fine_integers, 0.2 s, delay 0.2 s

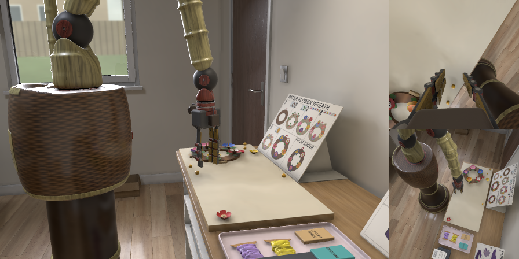R 418 -216 92, 1 0 -100, -96 -28 -1, 48. Base. Camera -34 -1180 445, 38 90 -22, 92 -39 -2
41813,-21604,9225,-25085,18790,-56,4786,0,0,0

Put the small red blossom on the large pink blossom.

38879,-31498,9196,-24060,20220,-90,4787,-8,-22,-1
